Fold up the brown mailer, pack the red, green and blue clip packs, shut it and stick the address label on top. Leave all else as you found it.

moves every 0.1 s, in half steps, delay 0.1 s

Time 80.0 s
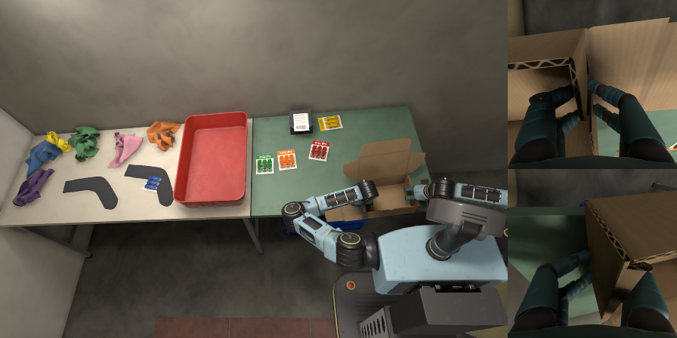C558 R629838405484591537401484497005t519491626i519512627m481515629r481496628e709781354 L572840402502597524400500505000t520499627i519485628m481493626r481507625e498787363

R495500498518514466500t500497502i500496498m500489495r500511495
R497498499526510474500t500496502i500498500m500492497r500509496
R498496501534508484500t500496501i500501500m500494497r500507496
R499496503543504493500i500504502m500497499r500506498
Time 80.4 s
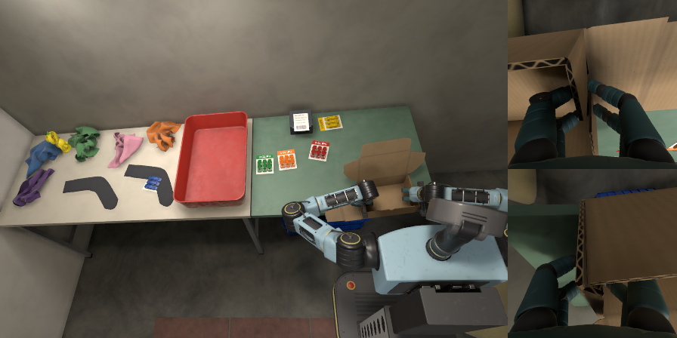C558 R629837406500589547400499503009t519488629i519512627m481516629r481495629e703784359 L572840402502597524400501505000t520499627i519485628m481493626r481507625e498787363

R502498504544500497500t500496502i500505504m500501502r500486502
R500500506542500498500i500505505r500484503
R500504504536498498500m500499502r500483502
R499512503526500500500i500500501r500495501
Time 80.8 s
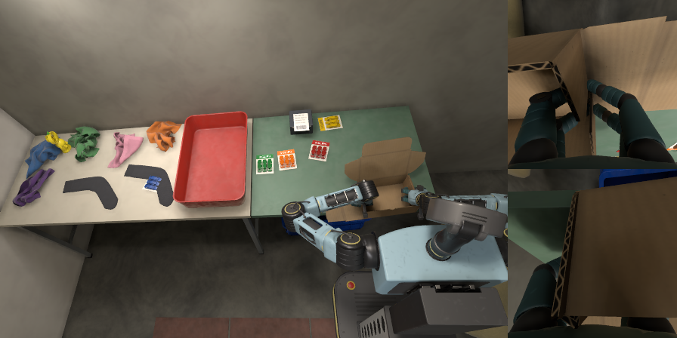C558 R629836407503576565400500504019t519483630i519518631m481518631r481484631e702787357 L572840402502597524400500505000t520498627i519485628m481493626r481507625e498787363

R500520500r500501500
R502520499506500500500i500498500m500498500r500504500
hold
Ri500498499
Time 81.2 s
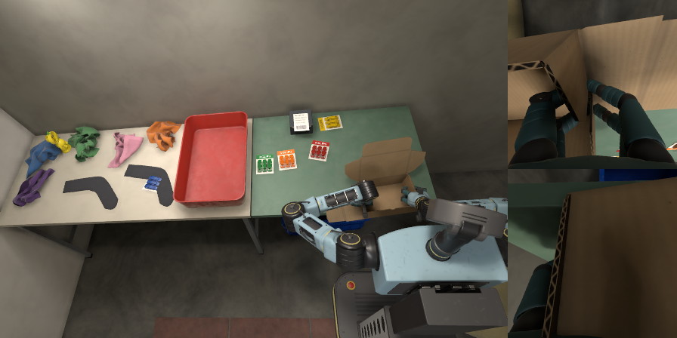C558 R628837408502571571400500503019t519483631i519518632m481518632r481482631e702788356 L572840402502597524400500505000t520498627i519485628m481493626r481507625e498787363

Ri500498499
R502516499i500498499m500498499
Ri500498499
R502518499t500488501i500511499m500511499r500488500e496498506
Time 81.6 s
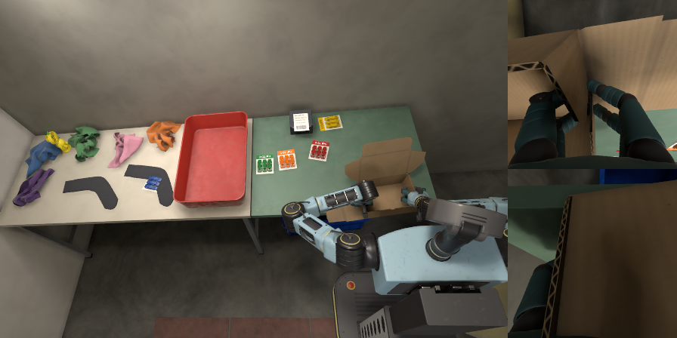C558 R628837407503572569400500503018t519483631i519518632m481517632r481483631e702788357 L572840402502597524400500505000t520498627i519485628m481493626r481507625e498787363

R502522499t500486501i500516499m500517499r500486500
R503524501t500489500i500517499m500516499
R503522501i500512498m500507499
R503500501509500501500i500508499m500501500
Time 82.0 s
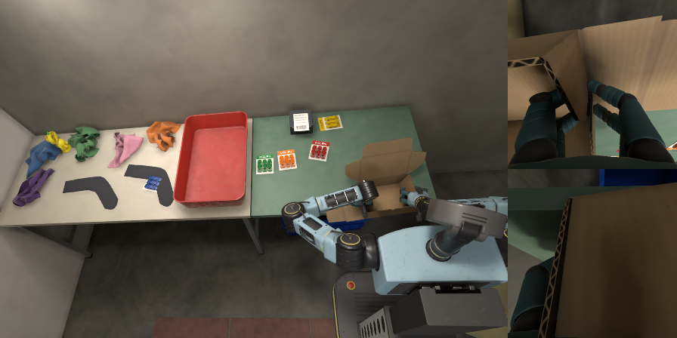C558 R628838407502573568400500503046t519470631i519532631m481532631r481471631e702787357 L572840402502597524400500505000t520498627i519485628m481493626r481507625e498787363

R503460501506500500500t500499500
R502432499498500501500i500501500
R502418495483500501500i500497501
R500426489468500502500i500495501
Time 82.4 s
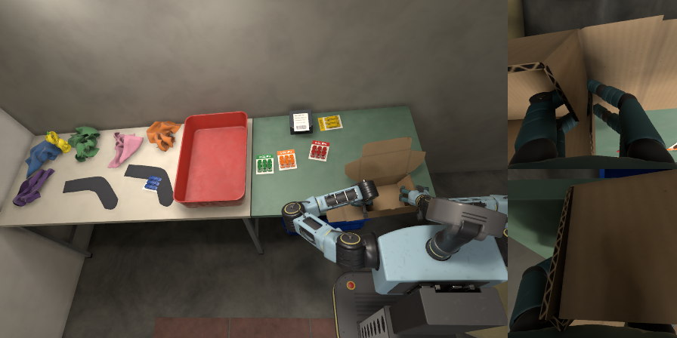C558 R629831408502574567400500503054t519469631i519539630m481532631r481469631e703784358 L572840402502597524400500505000t520498627i519485628m481493626r481507625e498787363

R499438487460500502500i500493501
R497444488455500501500i500493500
R496446486455500501500i500494500
R497454488461500501500
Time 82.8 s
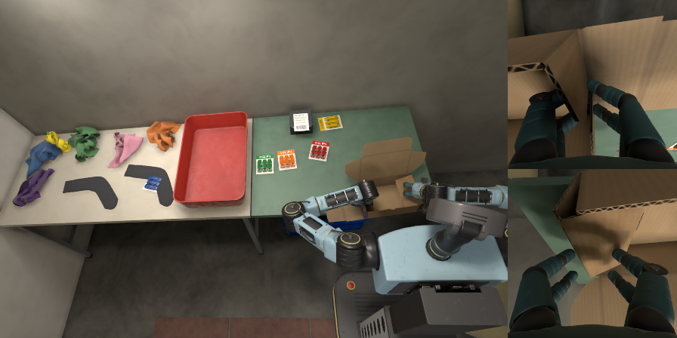C558 R629820406502588548400500504048t519469631i519532631m481532631r481469631e702779362 L572840402502597524400500505000t520498627i519485628m481493626r481507625e498787363

Ri500499500
R497488493487498501500
hold
hold
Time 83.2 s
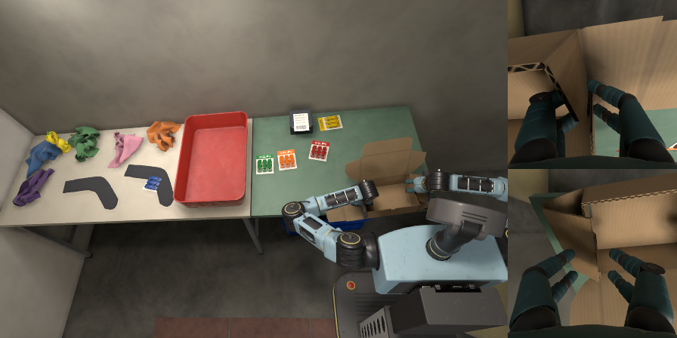C558 R629817405501593538400500503046t519469631i519531631m481532631r481469631e702777364 L572840402502597524400500505000t520498627i519485628m481493626r481507625e498787363

hold
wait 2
R501500497
hold
R500500496
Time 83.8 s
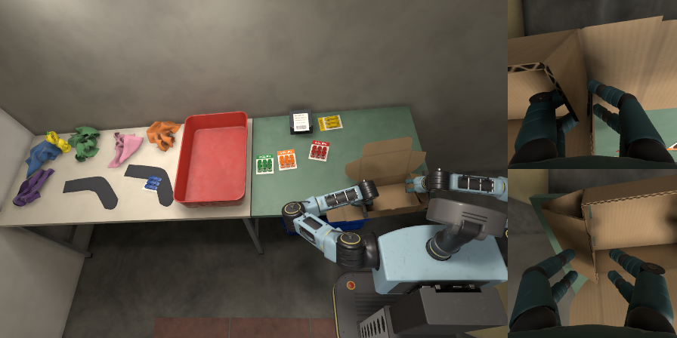C558 R629817405501593538400500503046t519469631i519531631m481532631r481469631e702776363 L572840402502597524400500505000t520498627i519485628m481493626r481507625e498787363

R500502496
hold
hold
R507476495499500503500t500494500i500506500m500505500r500494500 L498512496
R515452494497498508500 L498516496
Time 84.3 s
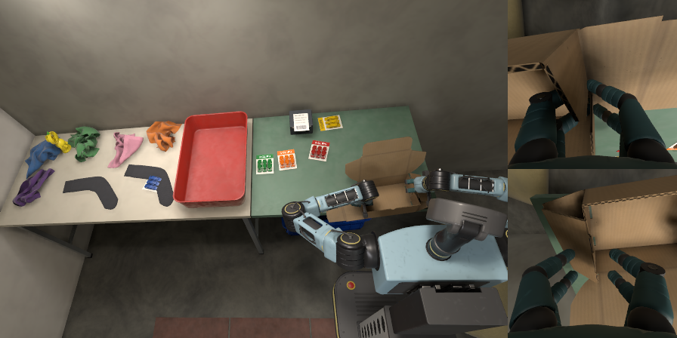C558 R629816404501593537400500503049t519467631i519532631m481532631r481468631e702776363 L572840402502597524400500505000t520498627i519485628m481493626r481507625e498787363

R526454494493494520500m500505500 L498518496
R531476496489492531500
R535502501486488540500
R534516503484488546500
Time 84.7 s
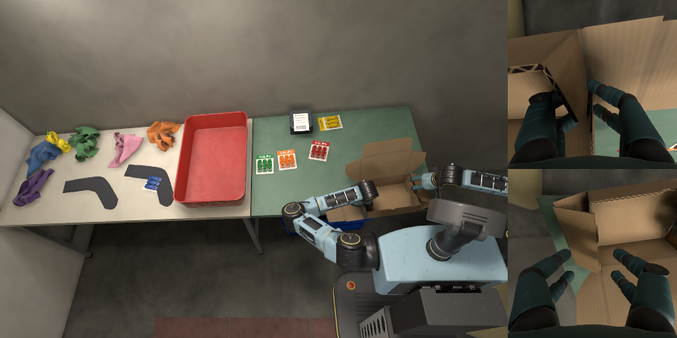C558 R634811404483594531401483499058t519463631i519537631m481537631r481464631e710773355 L572840402502597524400501505000t520498627i519485627m481493626r481507625e498787363

R534522503485488547500
R534524503485488547500
R534524503487488547500
R535524505487488547500
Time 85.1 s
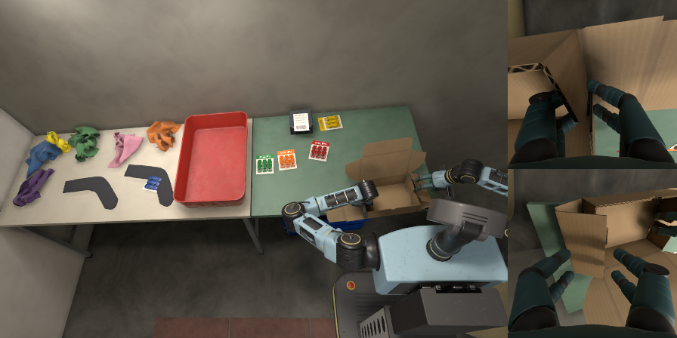C558 R638814404461589522408461495058t519463631i519537631m481537631r481464631e719771341 L572840402502597524400501505000t520498627i519485627m481493626r481507625e498787363

R535526505487488547500
R535526505485488547500
R533526506485488547500
R533526506487488547500
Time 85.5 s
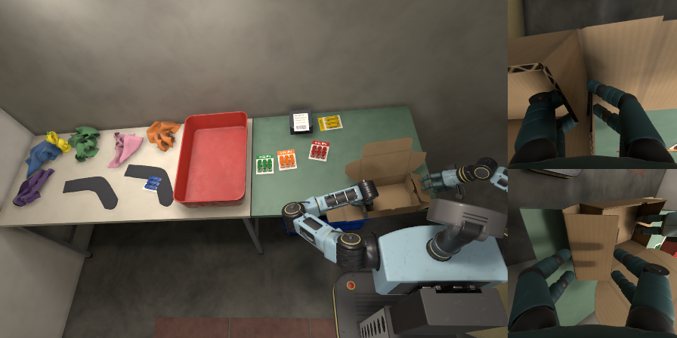C558 R643818405435575511424435493058t519463631i519537631m481537631r481464631e722770333 L572840402502597524400501505000t520498627i519485627m481493626r481507625e498787363

R533526506487488547500
R532526504487486547500
R531526502487486547500e479544528
R525528503487486547500
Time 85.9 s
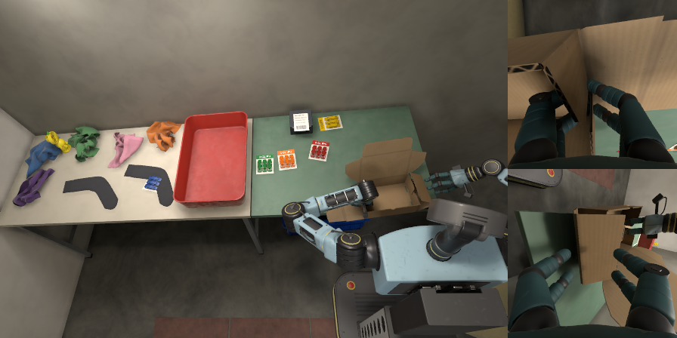C558 R648821406419559501441420494058t519463631i519537631m481537631r481464631e722774332 L572840402502597524400501505000t520498627i519485627m481493626r481507625e498787363

R511532500487488542500
R491534499489490535500
R466534497
R448528496499498507500
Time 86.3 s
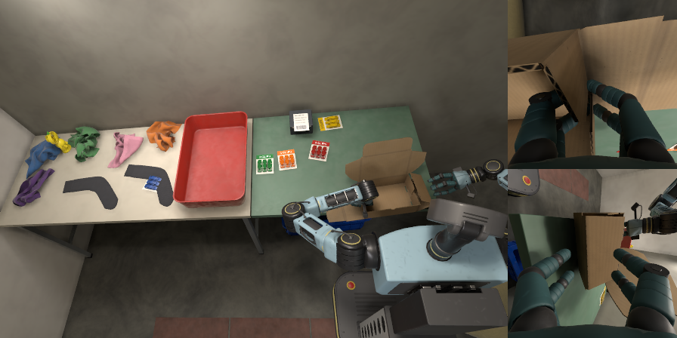C558 R648826406409541493459409496058t519463631i519537631m481537631r481464631e718781336 L572840402502597524400501505000t520498627i519485627m481493626r481507625e498787363

R445516497505500491500
R451502501512502476500
R460490508518502464500
R463484511522504458500
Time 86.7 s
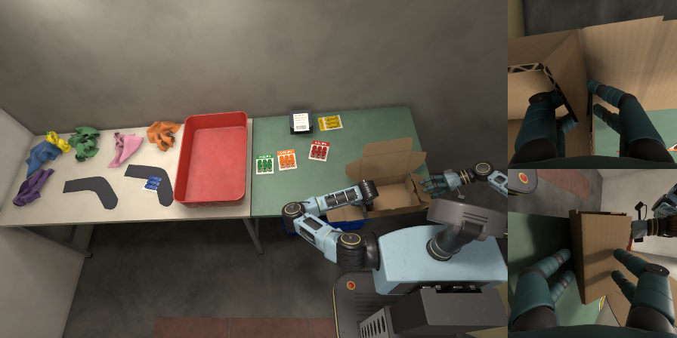C558 R640827406413549495451413493058t519463631i519537631m481537631r481464631e717781338 L572840402502597524400501505000t520498627i519485627m481493626r481507625e498787363

R466482512525504455500
R466484512525506455500
R465488510525506455500
R463490511523508456500
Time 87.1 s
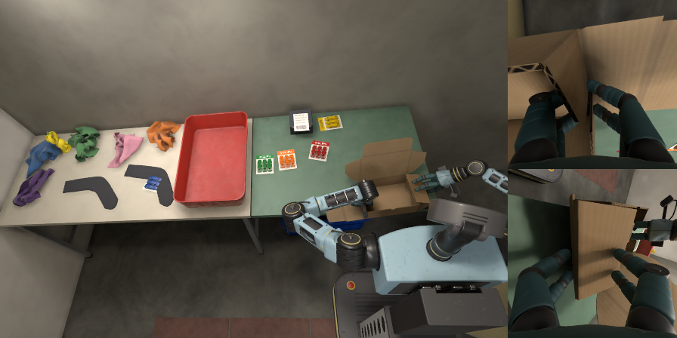C558 R635825409428569504431429484058t519463631i519537631m481537631r481463631e718778340 L572840402502597524400501505000t520498627i519485627m481493626r481507625e498787363

R463492509523508456500e477492553
R463492509523510456500
R464496508523512456500
R464498506523514456500
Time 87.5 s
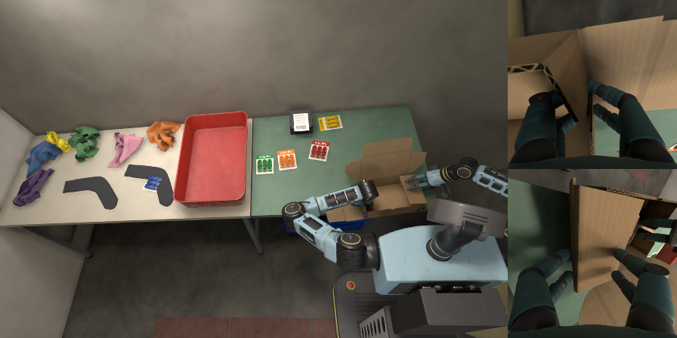C558 R629824410447583517416450480058t519463631i519537631m481537631r481462631e715776347 L572840402502597524400501505000t520498627i519485627m481493626r481507625e498787363

R464500506525514455500r500501499
R466500506524514458500
R474500504518510471500
hold
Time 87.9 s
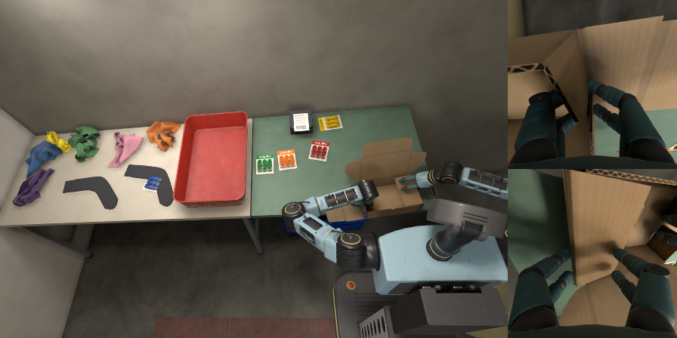C558 R624824412470590531405474482058t519462631i519537631m481537631r481462631e709777355 L572841402502597524400501505000t520498627i519485627m481493626r481507625e498787363

hold
hold
Rt500501500r500502500
hold
R498510496501502493500t500505500i500495501m500495500r500501501
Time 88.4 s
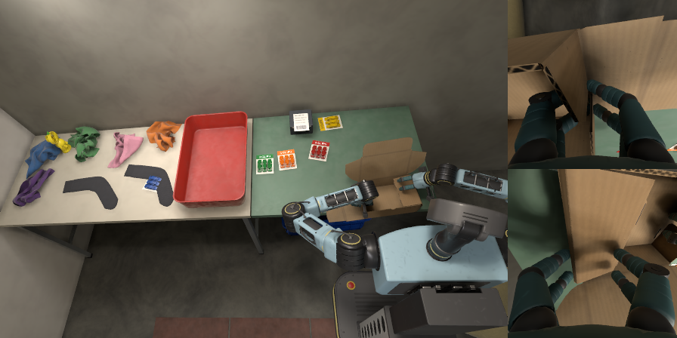C558 R624824412471590532405476483058t519463631i519537631m481537631r481462631e708777356 L572841402502597524400501505000t520498627i519485627m481493626r481507625e498787363

R500524494501506482500t500500499r500500501
R499538492502510473500t500499500i500495500m500495500
R500548494502512469500i500495500m500495500
R500548496503514466500i500500499m500495500
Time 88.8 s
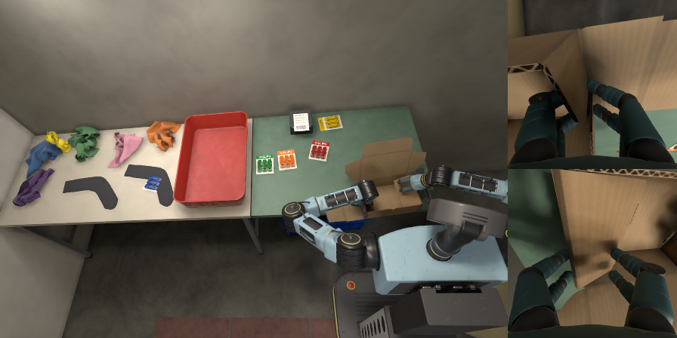C558 R624829411483593534402486486053t519463631i519532631m481532631r481462631e704779360 L572841402502597524400501505000t520498627i519485627m481493626r481507625e498787363

R503542497502512469500i500501500m500495500
R504534498503510475500m500495500
R506528498502508480500m500495500
R506526500503506486500m500495500
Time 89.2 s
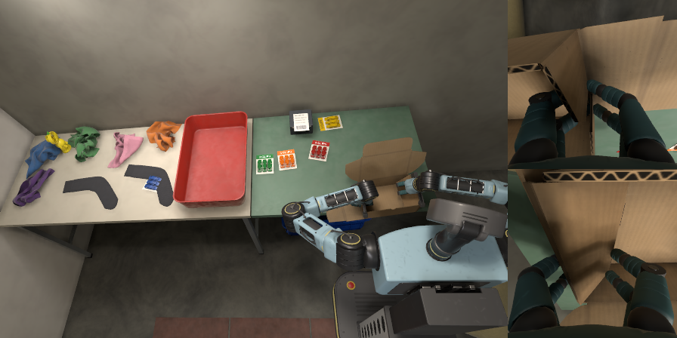C558 R625835411499594535400501492054t519462631i519533631m481526631r481462631e698782364 L572841402502597524400501505000t520498627i519485627m481493626r481507625e498787363

R506522500502504488500m500495500
R506520500m500495500
R508516499t500506499i500491499m500492498r500509499
R508512499499498503500
